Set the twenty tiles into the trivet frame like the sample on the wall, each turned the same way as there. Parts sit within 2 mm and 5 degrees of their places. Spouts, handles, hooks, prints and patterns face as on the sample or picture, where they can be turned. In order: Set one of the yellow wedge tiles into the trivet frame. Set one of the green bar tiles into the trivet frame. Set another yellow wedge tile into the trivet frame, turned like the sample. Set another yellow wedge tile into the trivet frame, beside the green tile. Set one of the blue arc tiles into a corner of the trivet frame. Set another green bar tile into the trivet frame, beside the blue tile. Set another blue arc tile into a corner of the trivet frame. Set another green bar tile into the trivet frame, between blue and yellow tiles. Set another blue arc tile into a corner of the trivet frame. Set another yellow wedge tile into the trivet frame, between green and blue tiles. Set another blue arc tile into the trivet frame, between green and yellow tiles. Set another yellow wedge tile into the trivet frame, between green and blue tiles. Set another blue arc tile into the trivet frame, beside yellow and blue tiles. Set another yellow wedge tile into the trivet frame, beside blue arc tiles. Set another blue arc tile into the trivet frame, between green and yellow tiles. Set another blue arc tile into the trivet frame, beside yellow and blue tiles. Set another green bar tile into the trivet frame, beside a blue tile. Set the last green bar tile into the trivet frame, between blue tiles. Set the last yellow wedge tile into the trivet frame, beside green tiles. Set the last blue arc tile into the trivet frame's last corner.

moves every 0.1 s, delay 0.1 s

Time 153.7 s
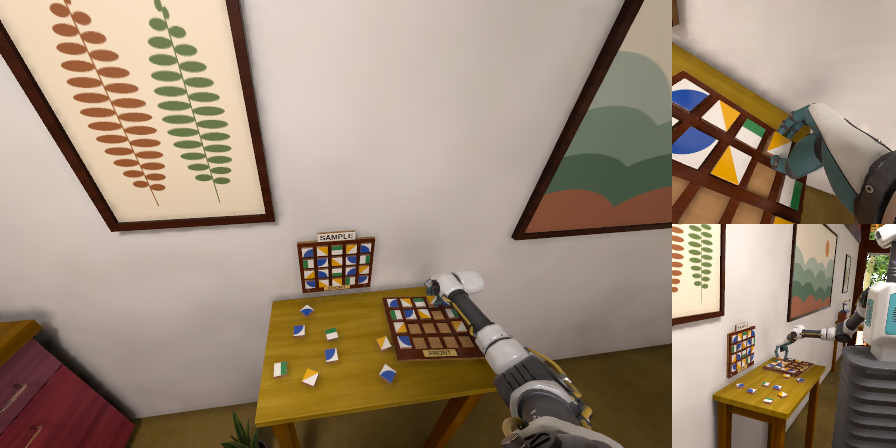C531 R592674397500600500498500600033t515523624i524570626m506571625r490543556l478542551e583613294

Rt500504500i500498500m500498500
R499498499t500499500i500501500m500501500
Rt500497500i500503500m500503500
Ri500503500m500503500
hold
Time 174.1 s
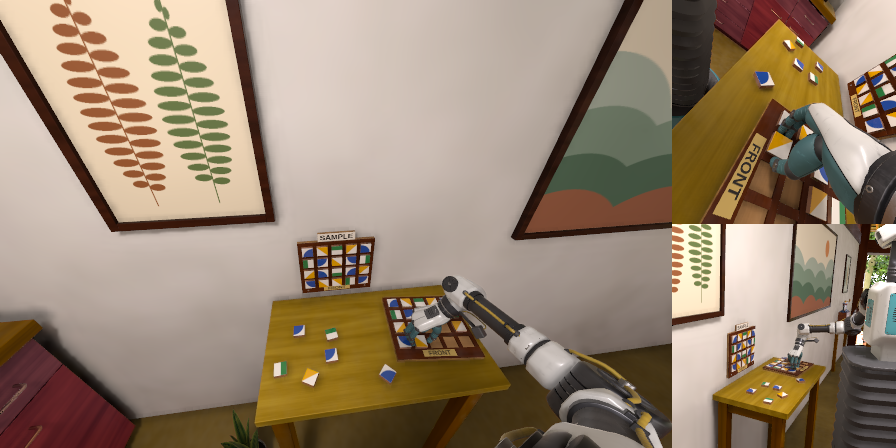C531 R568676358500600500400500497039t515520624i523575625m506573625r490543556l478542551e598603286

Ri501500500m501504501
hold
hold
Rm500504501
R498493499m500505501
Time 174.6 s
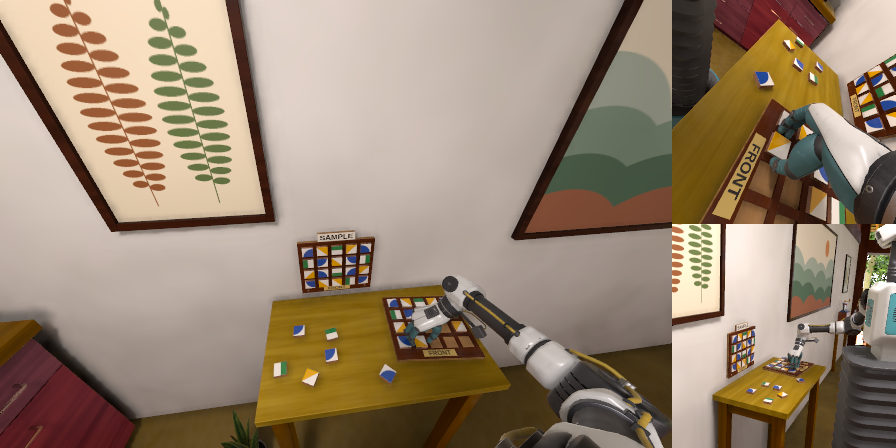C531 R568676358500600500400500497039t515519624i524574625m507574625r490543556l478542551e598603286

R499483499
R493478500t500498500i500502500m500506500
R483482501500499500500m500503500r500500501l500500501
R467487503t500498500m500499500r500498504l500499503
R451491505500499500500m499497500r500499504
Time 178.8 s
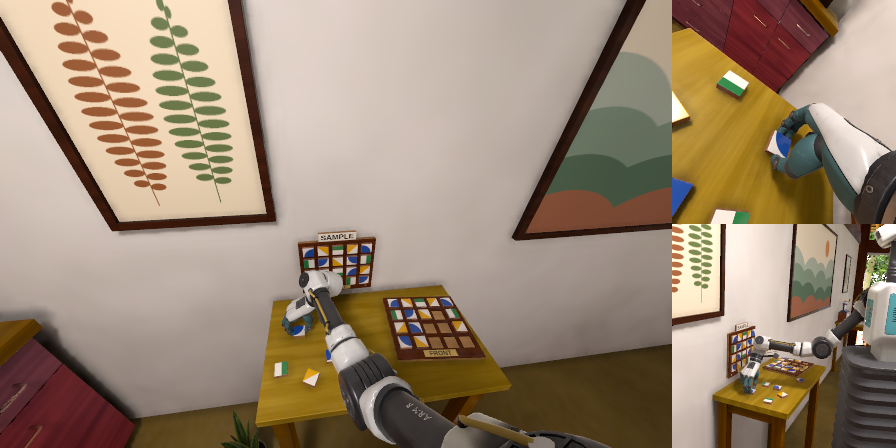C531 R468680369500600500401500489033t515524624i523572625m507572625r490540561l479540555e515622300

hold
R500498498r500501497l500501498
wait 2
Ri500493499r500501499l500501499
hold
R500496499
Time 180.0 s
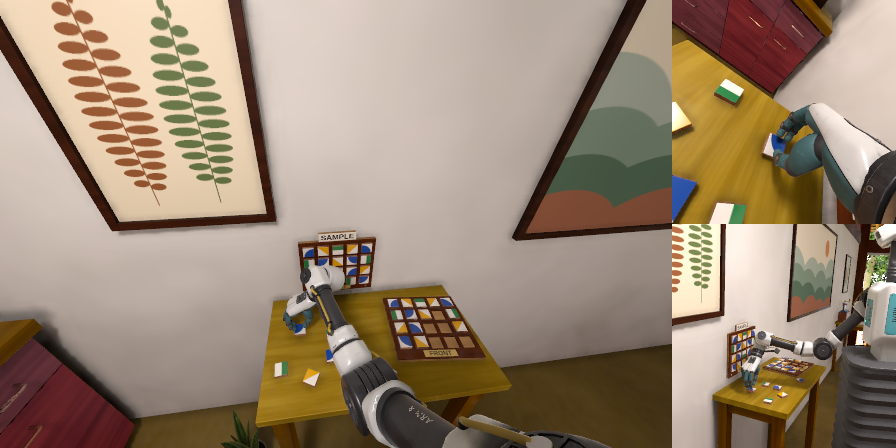C531 R470672369500600500400500494017t516534622i523566624m506567624r490542556l478542551e516623299

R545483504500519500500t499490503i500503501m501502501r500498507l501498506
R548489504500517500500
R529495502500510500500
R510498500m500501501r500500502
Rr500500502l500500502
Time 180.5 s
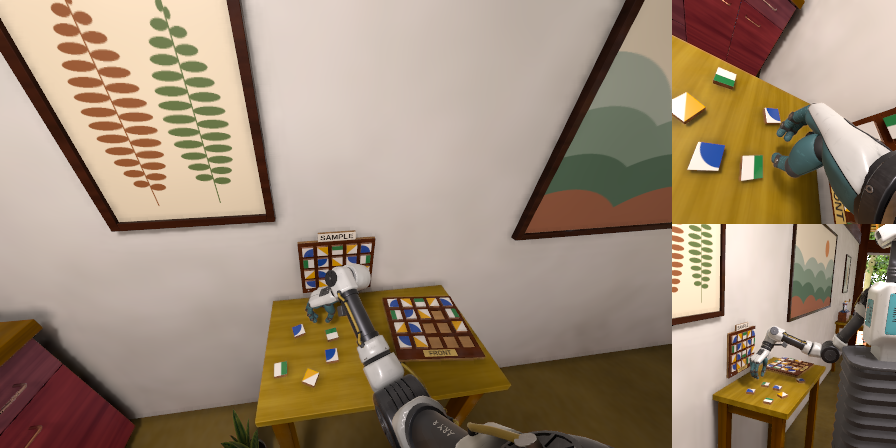C531 R487667371500600500402500519027t515526624i523568625m507568625r490540563l479540557e531630294

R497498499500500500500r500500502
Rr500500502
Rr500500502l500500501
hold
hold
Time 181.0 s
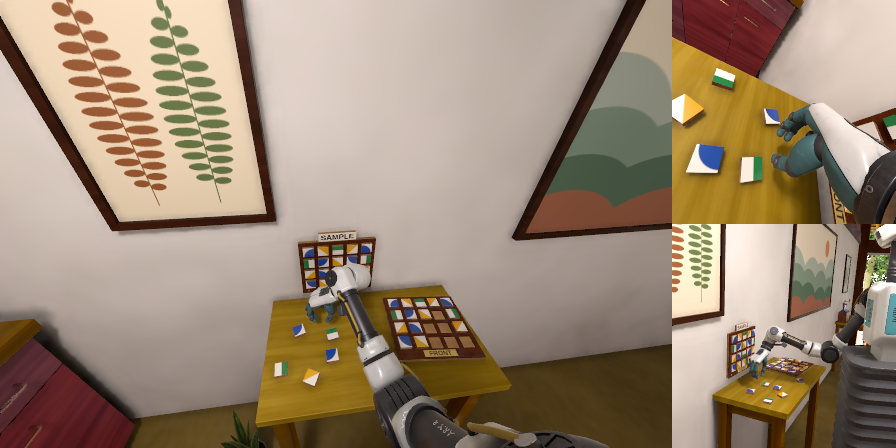C531 R487667371500600500402500519028t515525624i523568625m506568625r490540566l478540559e531630294

hold
Rl501499500
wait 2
R493499498500494500500t500492500i500509500m500509500
R486501497500487500500
R477500497500481500500t500493500
R472500497500479500500m500502500
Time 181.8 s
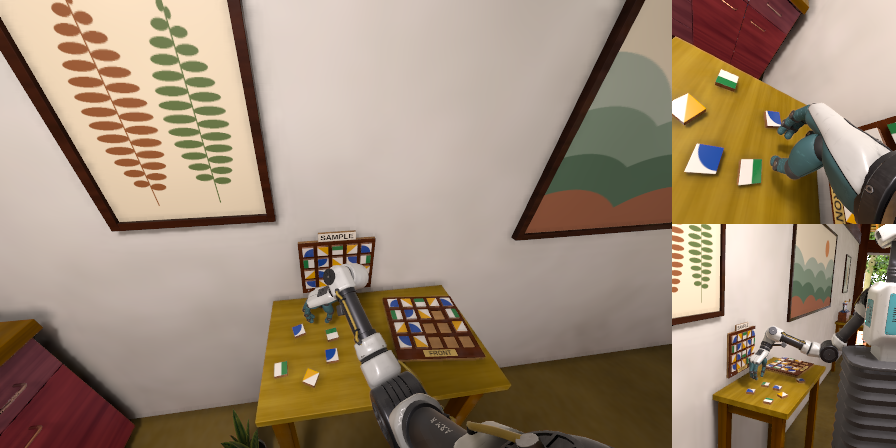C531 R484668371500600500401500511040t515520624i523575625m507575626r490540566l479539559e529628296

R469502496500478500500
R470506495500479500500
R475510496501479500500
R480512497501480500500
R487510498500484500500
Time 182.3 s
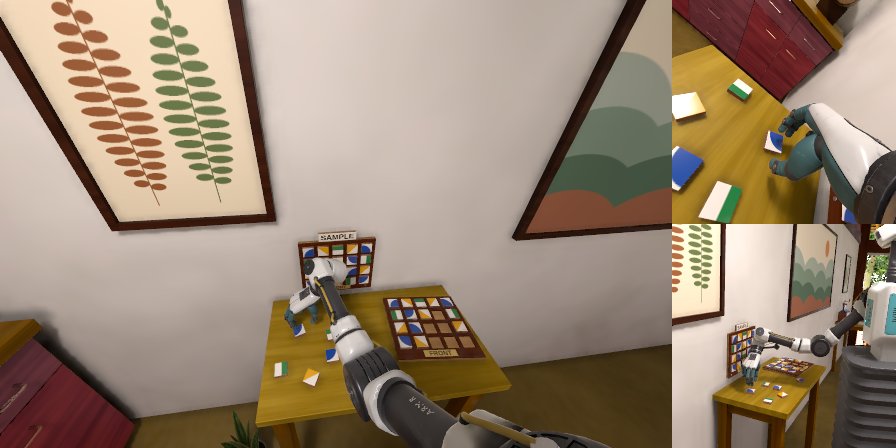C531 R471671370500600500403500475045t515517624i523577625m507577625r490540566l479539559e516619304

R492507498500489500500
R497502499
hold
R499498498
hold
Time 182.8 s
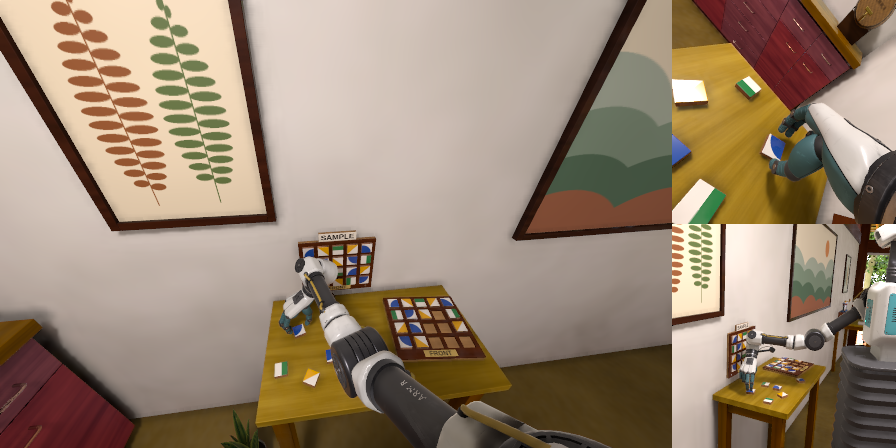C531 R467674369500600500409500459045t515517624i523577625m507577625r490540566l479539559e511612308

hold
R500506499
R500512498t500502500m500499500
R500512498500499500500t500506499i500497499m500497499r500500499
R499507499t500505500i500495500m500495500r499500500
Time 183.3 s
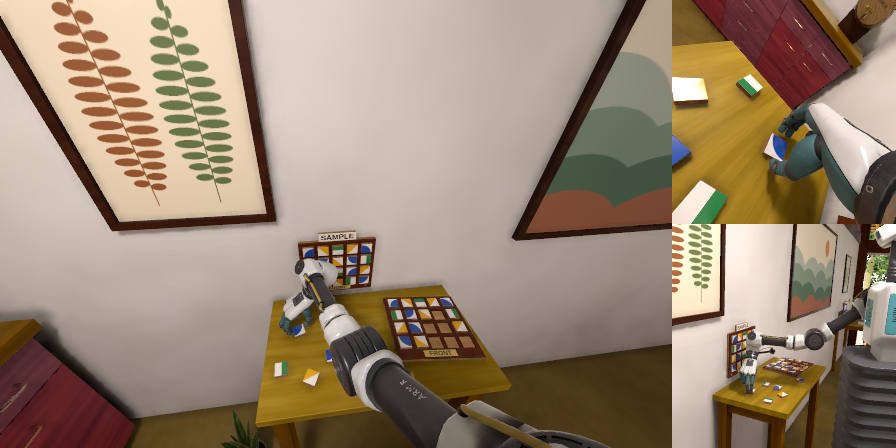C531 R467677369500600500409500460044t515517624i523577625m507577625r490540566l479539559e511612309

R499503499t500504500m500495500r499500500
Rt500503500i500497500m500496500
Rt500499500i500495500m499500500
Rt500503500i500499500m500498500r501500500
Rt501509499i500497500m500496499r501500498l500501498
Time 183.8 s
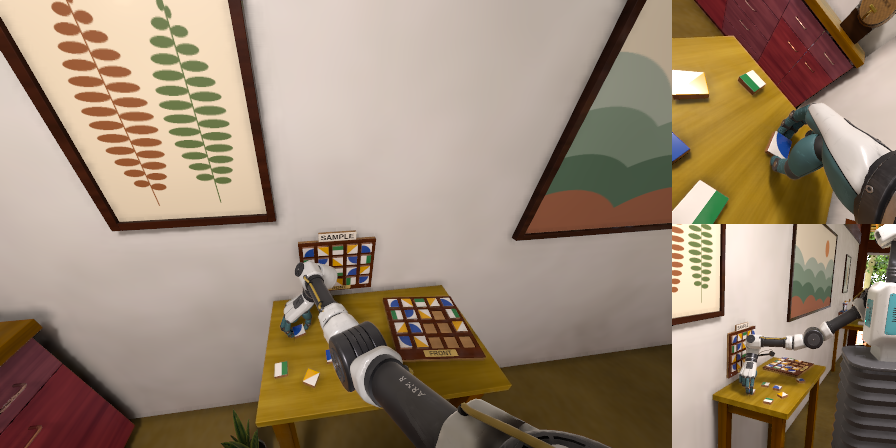C531 R467680369500600500409500459035t515521624i523572625m506572625r489540566l479539559e510610310

Rt501515497i500495499m500493498r500500497l501500497
Rr500500497l501500497
Rt501515497i499492499m500492498r500500497l501500497
Rr500500497
R500493499r500500497l500500498
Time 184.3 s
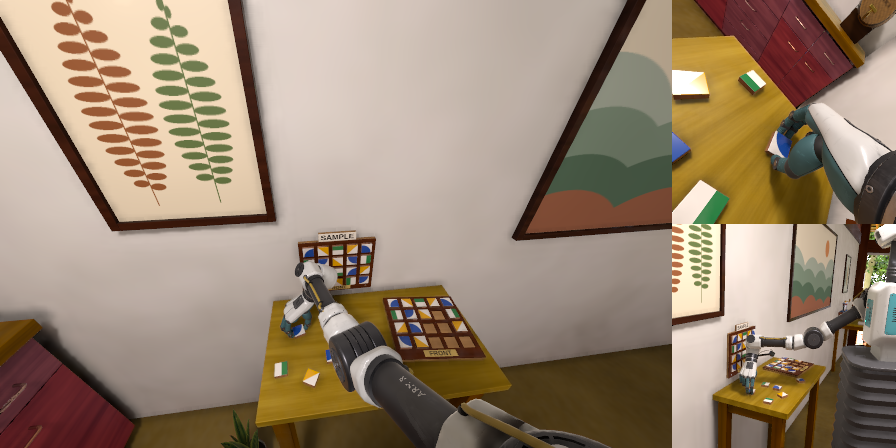C531 R467680369500600500409500459033t515523624i524571625m506571625r490540563l479539556e510610310

R500483499i499493498r500500497l500500498
R504476499501504500500
R510477500501510500500r500501497l500501498
R521480500500515500500
R533480503499518500500
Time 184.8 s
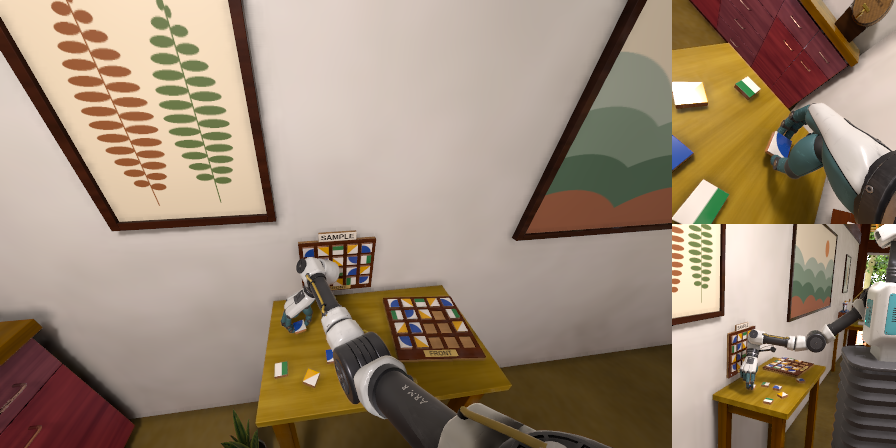C531 R469673369500600501407500464033t515523624i523571625m507571625r490540558l479540553e513616306

R542484504499519500500r499501499l500501499
R546491504500520500500
R547497504500520500500
R548498504500520500500r500502499l500501499
R548498505500520500500
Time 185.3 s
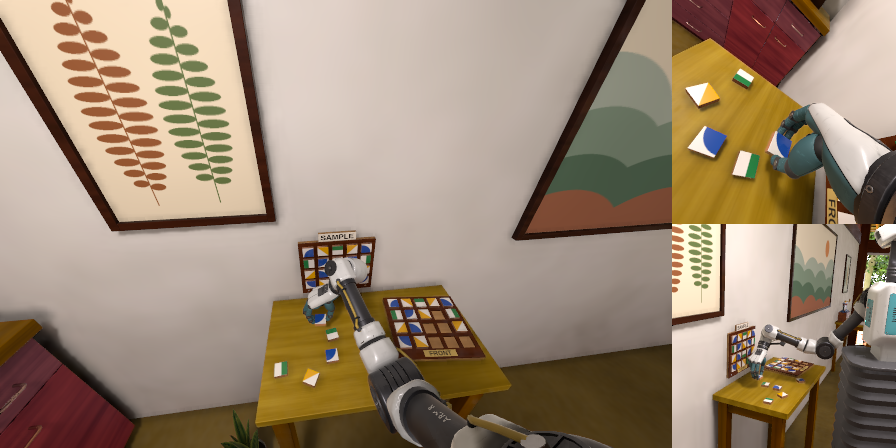C531 R488667372500600500400500496033t515523624i523571625m507571625r490541557l478541551e531626300

R548499504500520500500
R548499504500520500500
R548499504500520500500
R547498505500520500500
R548498505500520500500
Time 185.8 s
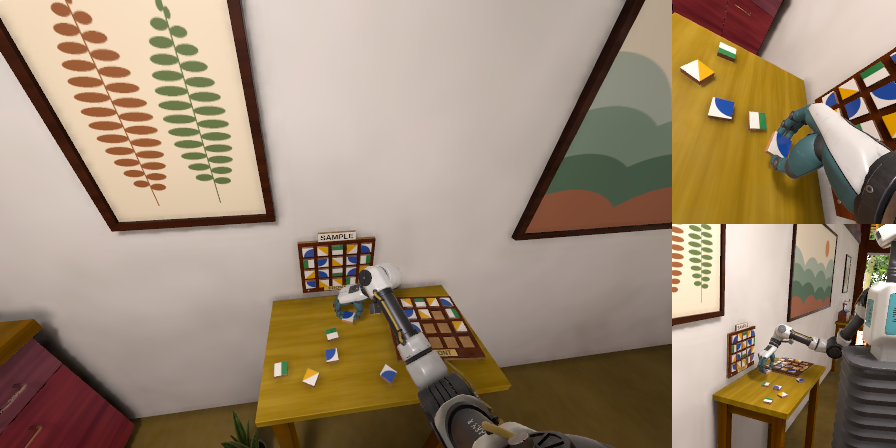C531 R515667375500600500406500533033t515523624i523571625m507571625r490543556l478542550e560628292

R548498505500520500500
R548499504500520500500
R548499504500520500500
R547498504500520499500
R548498505500520499500
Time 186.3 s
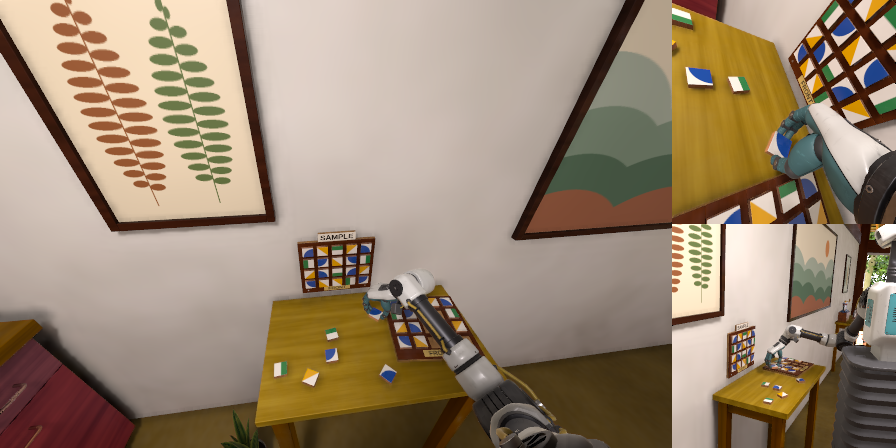C531 R536667377499600500421500561033t515523624i523571625m507571625r490543556l478542550e577622288

R548498505501520500500
R548499505501520500500
R547499505500520500500
R547499505500520499500
R548498505500520499500
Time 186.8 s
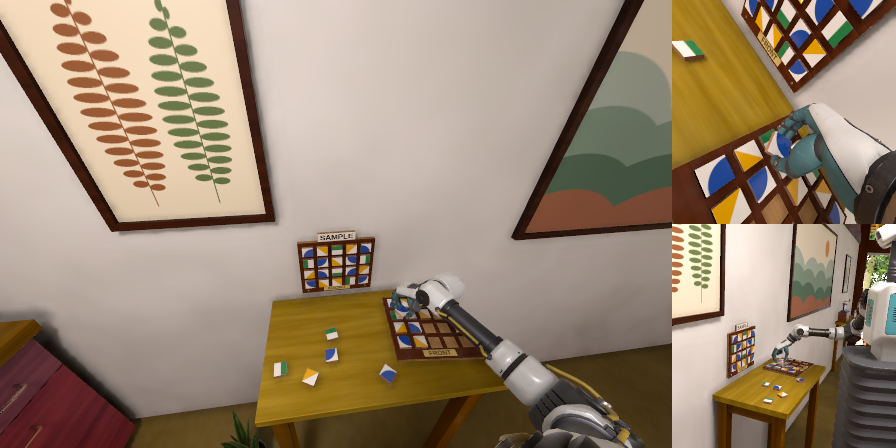C531 R562667381499600500449500586033t515523624i523571625m507571625r490543556l478542550e596609283

R547499505500520500500
R547501505500520500500
R544505504500520500500
R539508503500521499500t502515497m499492498
R529509503500518499500
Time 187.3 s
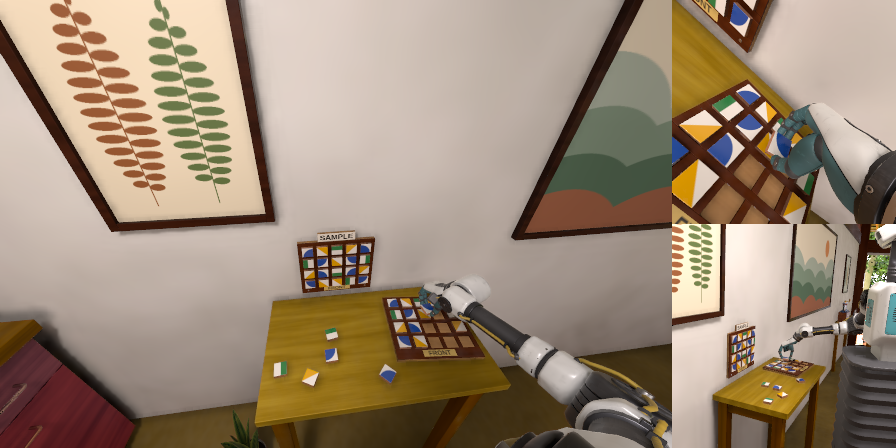C531 R584668383499600500477500597033t515523624i523571625m507571625r490543556l478542550e601602282

R518508502500513499500
R509505501500507500500
R503502499
hold
R499498499500500499500
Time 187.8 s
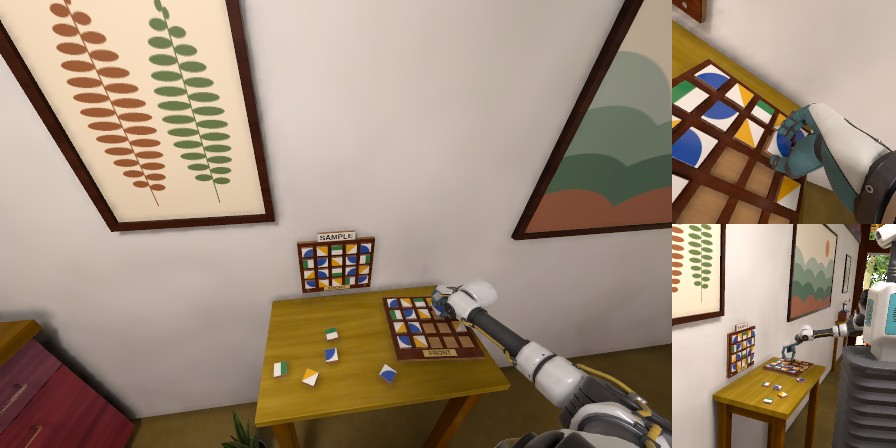C531 R593672384499600500497500600033t516523625i523571625m506570626r490543556l478542550e599605281

hold
hold
hold
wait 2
R498497500
hold
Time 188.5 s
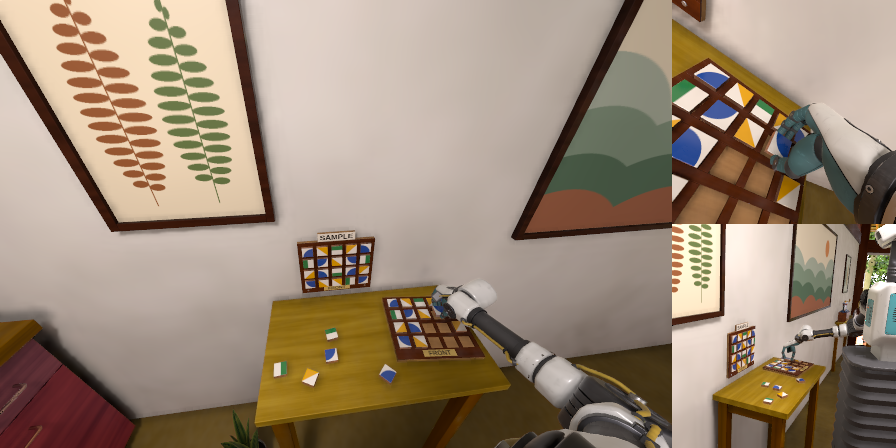C531 R593672384500600500497500600033t516523625i523571625m506570626r490543556l478542550e599605281

hold
Rt500515497
hold
hold
hold
hold
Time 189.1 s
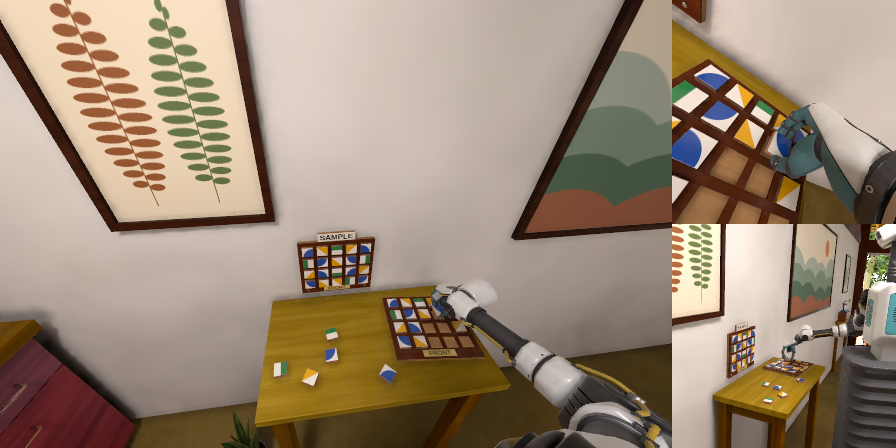C531 R593672385500600500497500600033t515523625i523571625m506571626r490543556l478542550e599605281

hold
R499504499500499500500
R499508499501498500500
R499509499
R499507499t500512497i500495499m500494498
R499502499t500504500i500498500m500498500
Rt500499500i500501500m500501500
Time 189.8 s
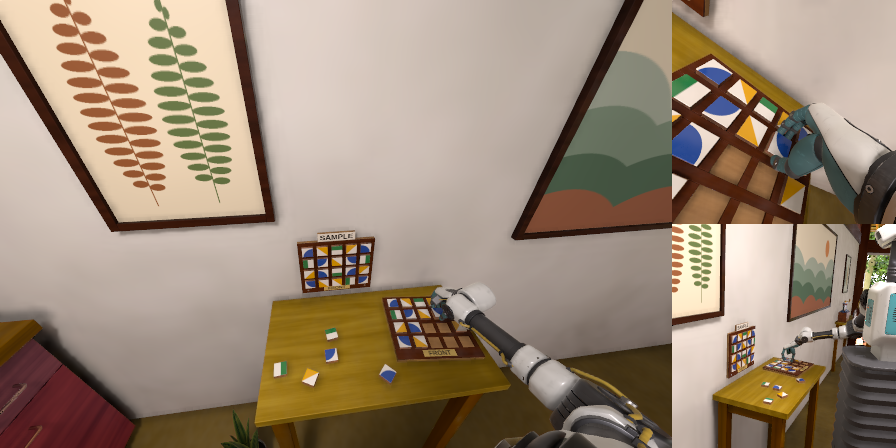C531 R593676385500600501495499600033t515523625i523571625m506570626r490543556l478542550e597608281

Rt500497500i500504500m500504500
Rt500497500i500504500m500505500
Rm500504500
R499498499t500498500i500501500m500504501
Rm500504501
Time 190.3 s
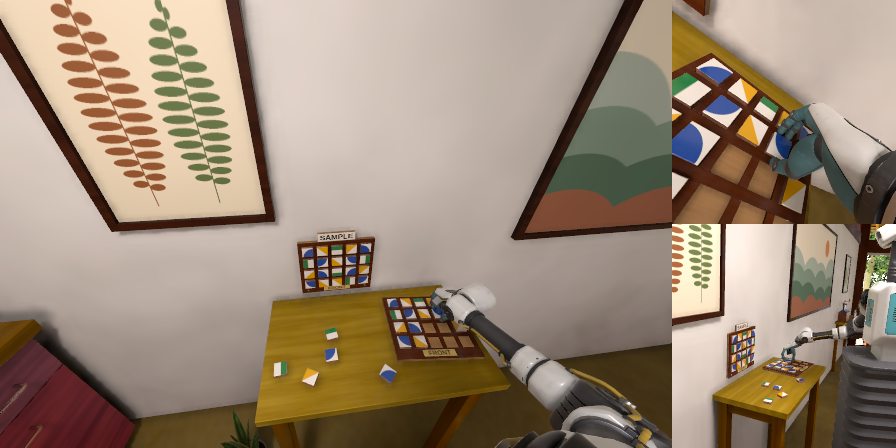C531 R593676384500600501495499600039t515519625i523574625m506572625r490543556l478542550e597608281

Rm500504501
Rm500505501
hold
Rm500505501
R499499500m500505501
Rm500506501
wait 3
Rm500506501
hold
Rm500507501
hold
hold
R499491500
R499483500t500498500i500502500m500509502r500499502l500499501
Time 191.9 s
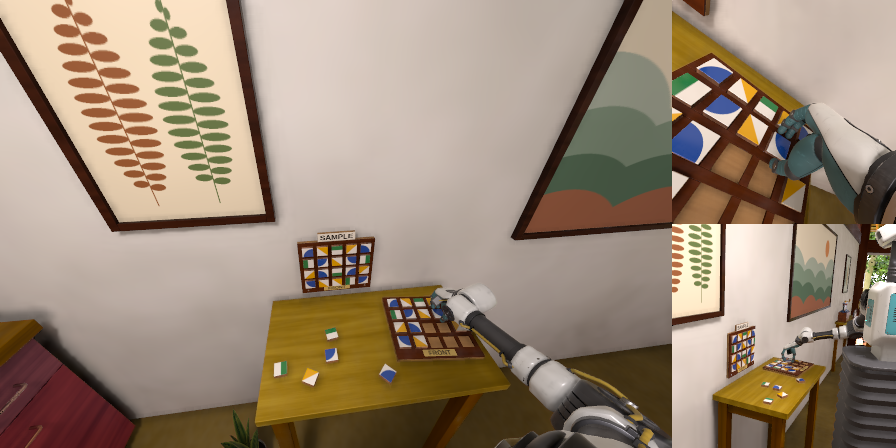C531 R593675384500600501495499600041t515518625i523574625m506575625r490543556l478542550e597608281

R499477501t500499500r500498504l500499503
R499478500i500502500m500506501r500497505l501498506
R499485499m500500499r500499506l500499504
Rm500495499
R498497499m500494499r500500504l500500502
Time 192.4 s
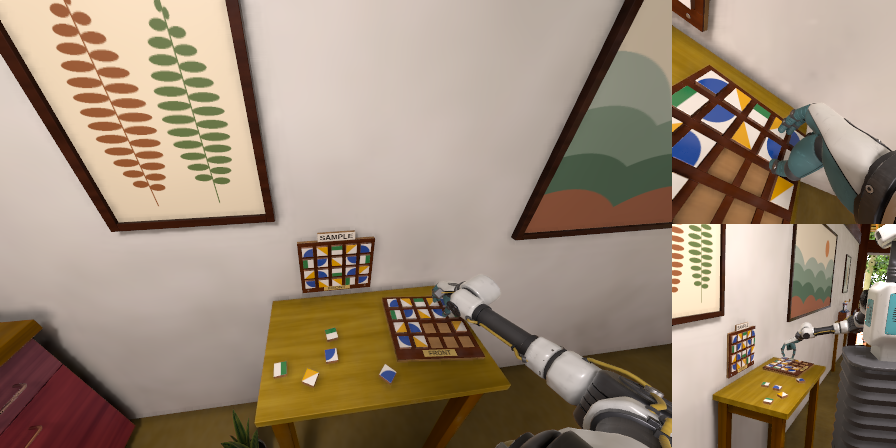C531 R593668384500600501495499600048t515517625i524576625m506583627r490540561l478540555e603600281

Rr500500502
Rr500500502
Rl501500502 B500504498
B499515492
B498531483
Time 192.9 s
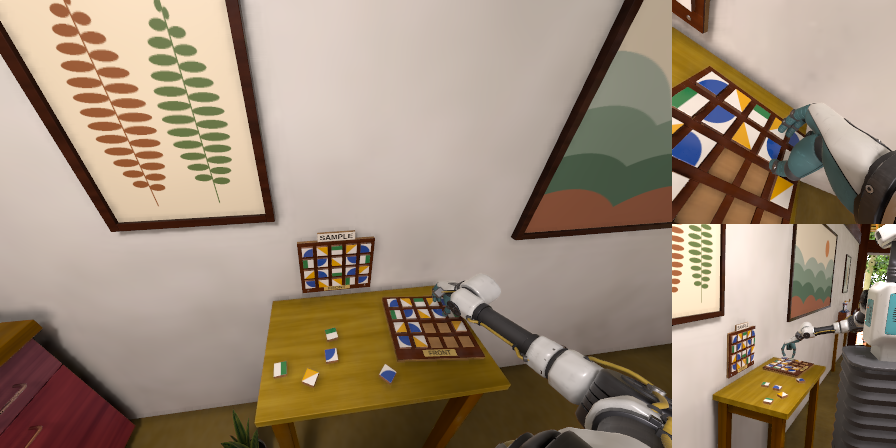C531 R593667384500600501495499600045t515517625i524576625m506577626r490541565l478540558e602600281

Rl500499501 B497544476
R494493494500500499500 B497550473
B497550474
B497544477
B498531483
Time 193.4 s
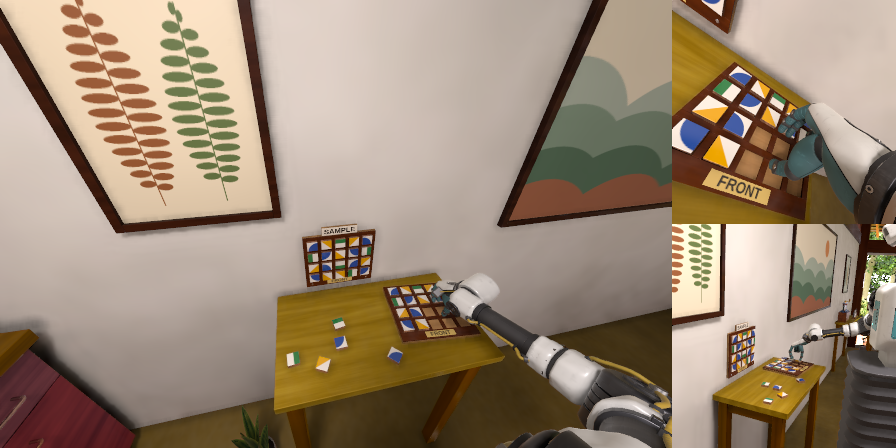C531 R592666384501600500495500600045t515517625i524576625m506577626r490541566l478539560e604599282

B499514491
hold
hold
hold
hold
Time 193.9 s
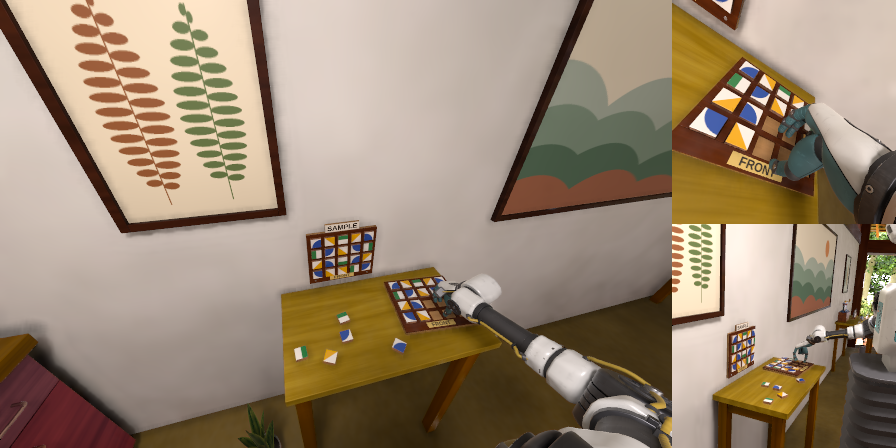C531 R594668384500600500495500600045t515517625i524576625m506577626r490541566l478539560e602600282

hold
hold
hold
hold
hold
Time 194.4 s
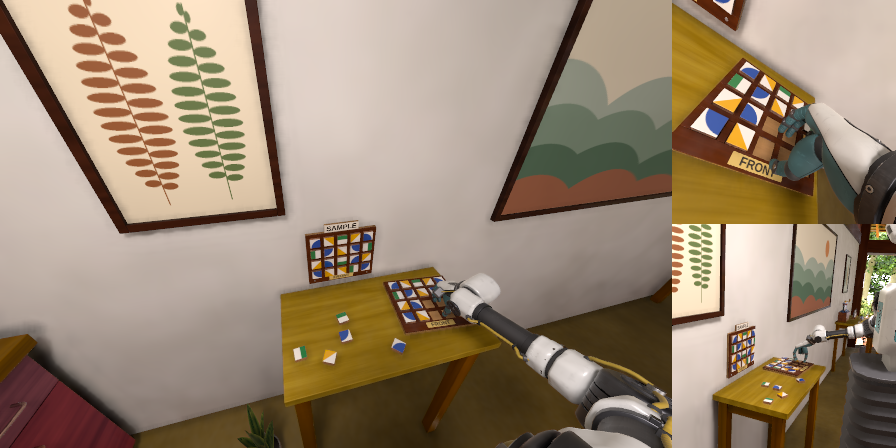C531 R593667384500600500495500600045t515517625i524576625m506577626r490541566l478539560e603600282

hold
R489499493500505500500
R477498485500510500500
R463499475500514500500
R455498470500516500500
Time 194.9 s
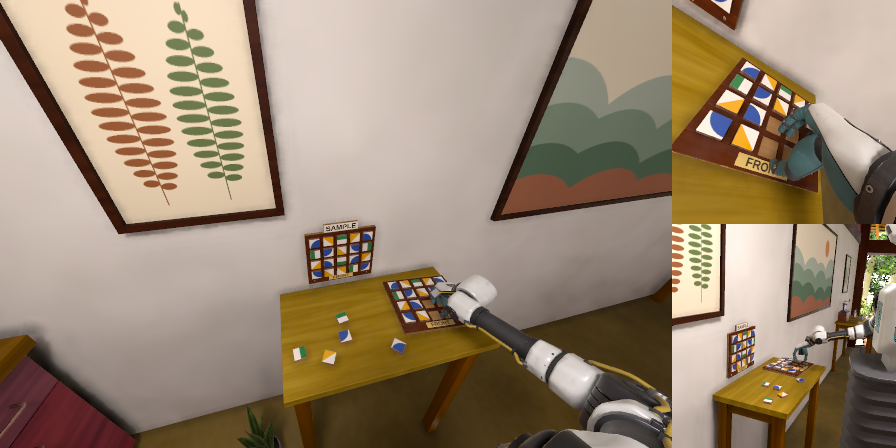C531 R589668382500600500502500600045t515517625i524576625m506577626r490541566l478539560e603601279

R450498467500517500500
R449498467500517500500
R449500467500516500500
R451502469500516500500
R456510473499516500500
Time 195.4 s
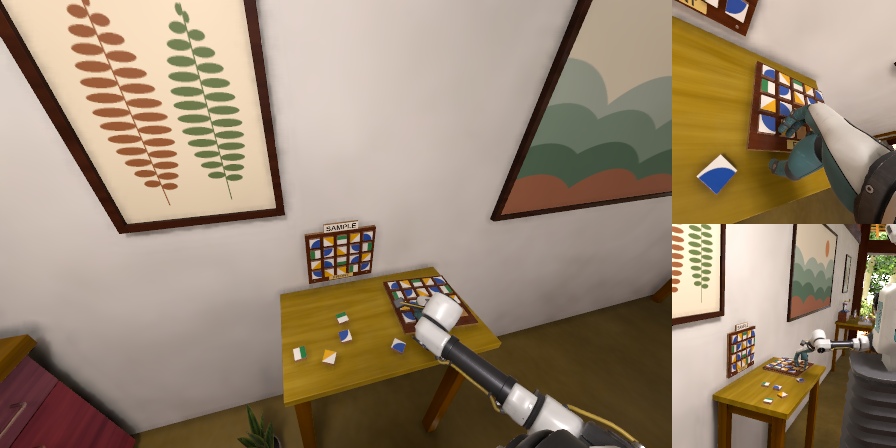C531 R564667365500600501532499595045t515517625i524576625m506577626r490541566l478539560e588623266

R463516477499516500500
R475517485499512500500
R485513491500508500500
R494506496500504500500
hold
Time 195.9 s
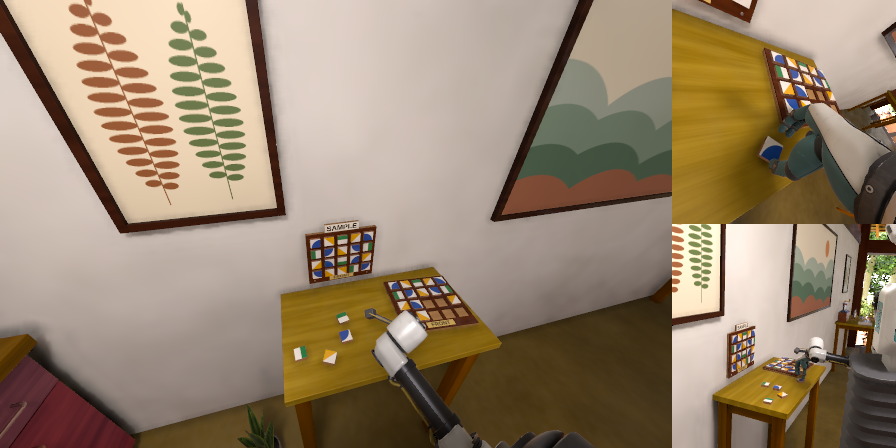C531 R551674357500600500550500586045t515517625i524576625m506577626r490541566l478539560e568636260

hold
hold
hold
R498506500
R499513500t500501500m500499500
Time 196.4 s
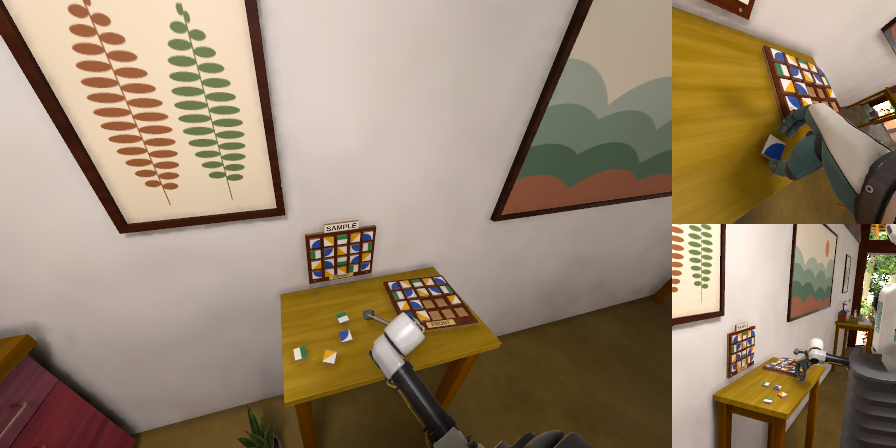C531 R551674356500600500551500586045t515517625i524576625m506577626r490541566l478539560e566637260

R499513500t500506499i500498500m500497499r500500499l501500499
R499508500t500505500i500496500m500495500r500499500l501500500
R499504500t500505500i500495500m500495500
Rt500504500i500495500m500495500r500500501
Rt500501500i500495500m500495500
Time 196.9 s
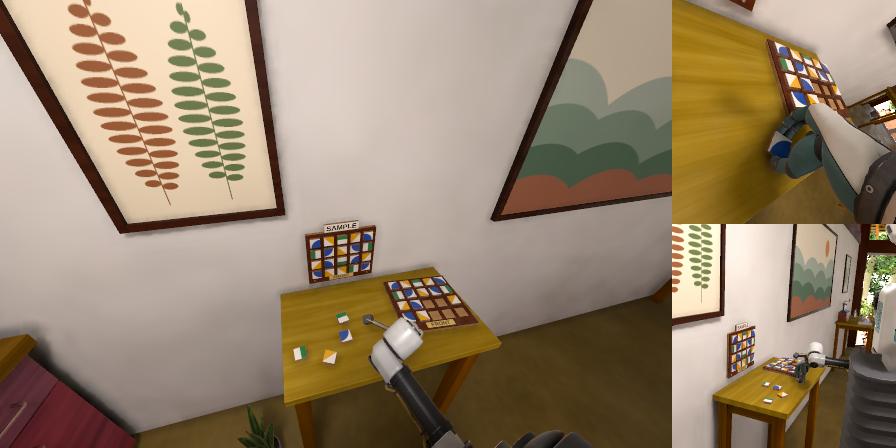C531 R551679356500600500551500586036t515522625i524573625m506572625r490540566l479539559e565637259

Rt500505499i500499500m500498499
Rt501511497i500497499m500497498r500500497l500500498
Rt501516496i499496499m500495498
Rt501514497i499494499r500500497l501500497
Ri499493498m500492498r500500497l501501497
Rr500500497
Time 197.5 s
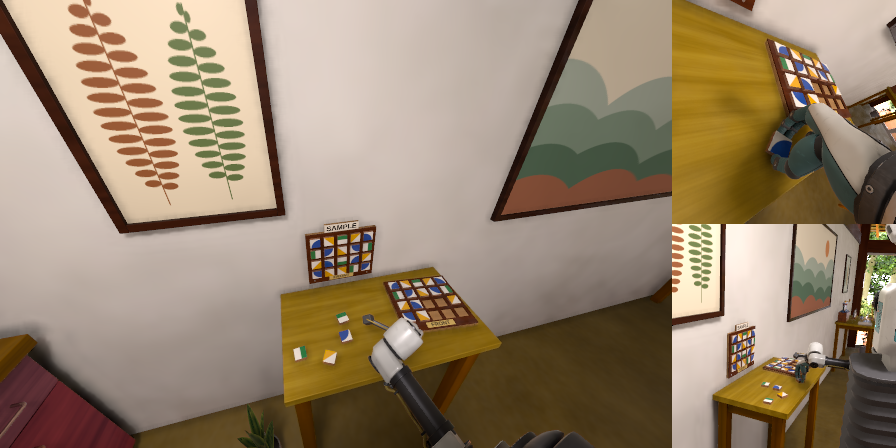C531 R551680356500600500551500586033t515524624i523572625m506572625r490540563l479539557e565637259

R499493500r500500497l500500498
R499483500i500494499m500493498r500500497l500500498
R502476502500498499500
R508477507500494499500t501514497r500501497l500501498
R518479515500490500500
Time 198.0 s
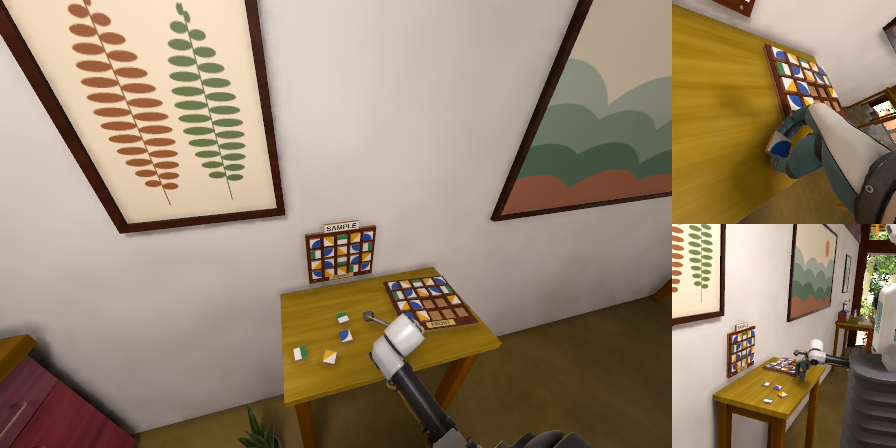C531 R552673357500600500550500587033t515523624i524571625m506571625r491540559l479540553e569635261

R528481524500487500500
R536485531500486500500r499501499l500501499
R539491533500486500500
R540496534500486500500
R540497534500486500500r500501499l500501499
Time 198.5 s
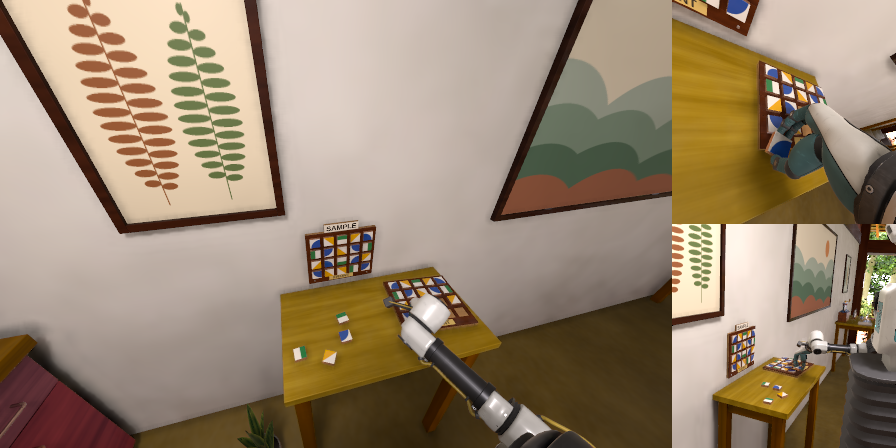C531 R565668368500600500532500595033t515523624i524571625m506571625r490541557l478541552e589621270

R540497535500486500500
R541497535501486500500
R541499534501486500500
R541500534501487500500
R538503532500487500500
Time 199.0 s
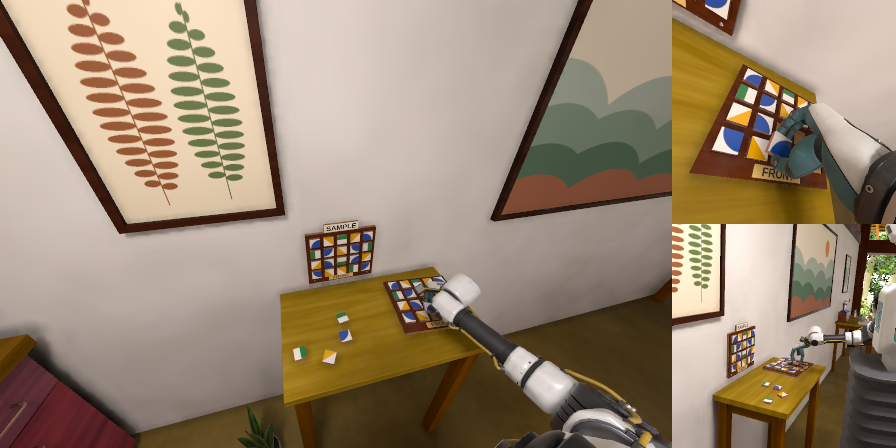C531 R585667385500600499508501600033t515523624i524571625m506571625r490542556l478542551e597608282

R533508528500486499500
R524511521501487499500
R515509513501491499500
R507505505501495499500
hold
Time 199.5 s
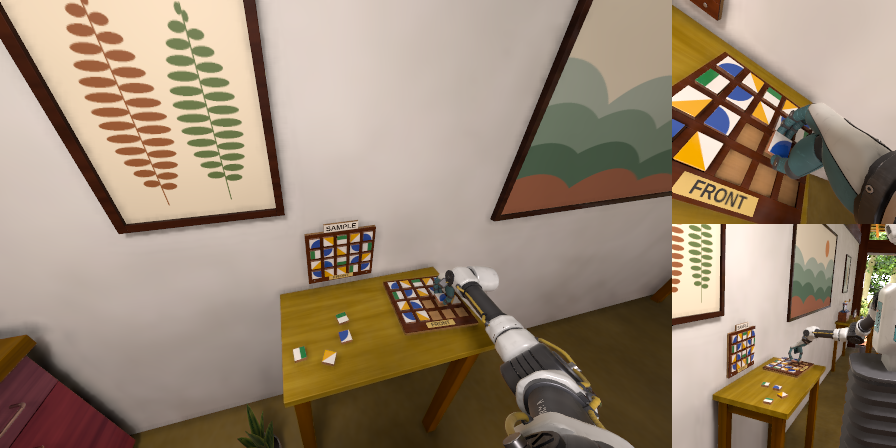C531 R601672398500600500487500599033t515523624i524571625m506571625r490542556l478542551e586607297

R499498498500499500500
hold
R499498499500500500500
hold
hold
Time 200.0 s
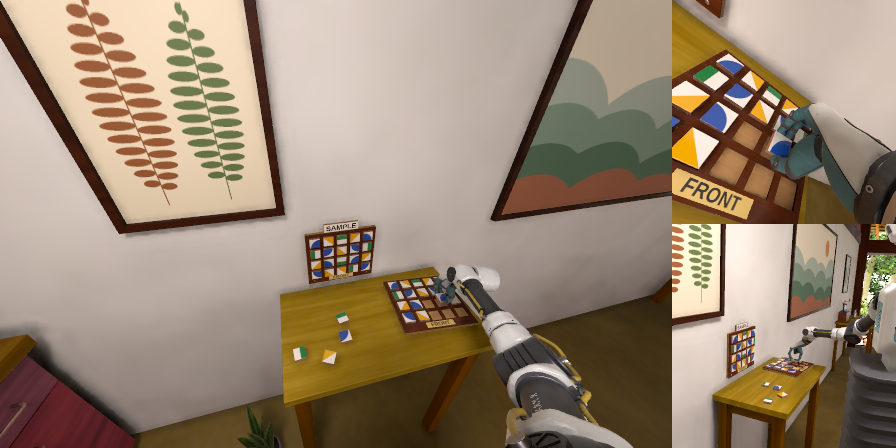C531 R601672399500600500485500599033t515523624i524571625m506571625r490542556l478542551e585607299

hold
hold
R498497497
R498497496
hold
hold
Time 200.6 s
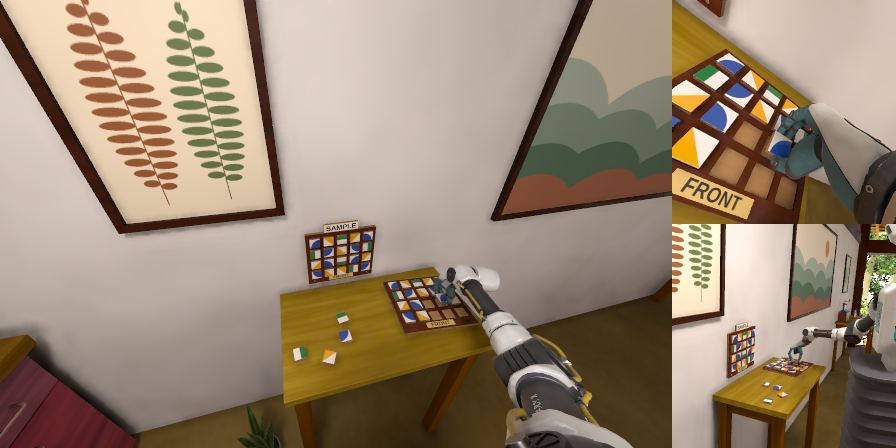C531 R601672398500600500485500599033t515523624i524571625m506571625r490542556l478542551e585607298

hold
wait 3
R499502498
R499507498
R499509498
R499506498t502510498i499495499m500495499r500501500
